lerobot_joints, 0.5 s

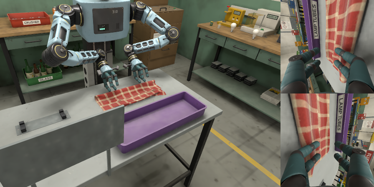R joints 64 31 -126 134 -14 -105 118, 356 -96 73, 85 0 -52, 52 0 85, 36, tips 19 -26 131, 19 26 131, -19 26 131, -19 -26 131. L joints 64 36 -127 136 -17 -103 117, 357 113 74, 86 0 -51, -51 -1 -86, 36, tips 18 26 131, 19 -26 131, -19 -26 131, -19 27 131. Torso joints 719. Base. Camera 1205 -506 673, -67 48 -56, 54 84 6
{"right_j1.pos": 64.4, "right_j2.pos": 31.5, "right_j3.pos": -126.3, "right_j4.pos": 134.4, "right_j5.pos": -13.8, "right_j6.pos": -104.7, "right_j7.pos": 117.7, "right_grip.pos": 32, "right_thumb_x.pos": 18.5, "right_thumb_y.pos": -26.1, "right_thumb_z.pos": 131.0, "right_index_x.pos": 18.6, "right_index_y.pos": 25.7, "right_index_z.pos": 130.8, "right_middle_x.pos": -18.6, "right_middle_y.pos": 26.0, "right_middle_z.pos": 131.0, "right_ring_x.pos": -18.6, "right_ring_y.pos": -26.1, "right_ring_z.pos": 130.9, "left_j1.pos": 64.3, "left_j2.pos": 36.3, "left_j3.pos": -127.0, "left_j4.pos": 136.3, "left_j5.pos": -16.9, "left_j6.pos": -102.6, "left_j7.pos": 116.9, "left_grip.pos": 32, "left_thumb_x.pos": 18.5, "left_thumb_y.pos": 26.3, "left_thumb_z.pos": 130.7, "left_index_x.pos": 18.6, "left_index_y.pos": -25.7, "left_index_z.pos": 130.6, "left_middle_x.pos": -18.6, "left_middle_y.pos": -26.0, "left_middle_z.pos": 130.7, "left_ring_x.pos": -18.6, "left_ring_y.pos": 26.6, "left_ring_z.pos": 130.9, "t1.pos": 719.3, "forward.pos": 0.0, "left.pos": 0.0, "turn_left.pos": 0.0}

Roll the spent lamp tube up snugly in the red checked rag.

{"right_j1.pos": 60.7, "right_j2.pos": 31.6, "right_j3.pos": -126.2, "right_j4.pos": 132.4, "right_j5.pos": -17.0, "right_j6.pos": -104.3, "right_j7.pos": 117.2, "right_grip.pos": 32, "right_thumb_x.pos": 18.5, "right_thumb_y.pos": -26.1, "right_thumb_z.pos": 131.0, "right_index_x.pos": 18.6, "right_index_y.pos": 25.6, "right_index_z.pos": 130.8, "right_middle_x.pos": -18.6, "right_middle_y.pos": 25.6, "right_middle_z.pos": 131.2, "right_ring_x.pos": -18.6, "right_ring_y.pos": -25.9, "right_ring_z.pos": 130.6, "left_j1.pos": 60.6, "left_j2.pos": 36.7, "left_j3.pos": -126.2, "left_j4.pos": 134.0, "left_j5.pos": -19.8, "left_j6.pos": -101.4, "left_j7.pos": 116.3, "left_grip.pos": 32, "left_thumb_x.pos": 18.5, "left_thumb_y.pos": 26.8, "left_thumb_z.pos": 130.8, "left_index_x.pos": 18.6, "left_index_y.pos": -25.6, "left_index_z.pos": 130.7, "left_middle_x.pos": -18.6, "left_middle_y.pos": -26.6, "left_middle_z.pos": 130.5, "left_ring_x.pos": -18.6, "left_ring_y.pos": 26.6, "left_ring_z.pos": 130.9, "t1.pos": 719.9, "forward.pos": 0.0, "left.pos": 0.0, "turn_left.pos": 0.0}
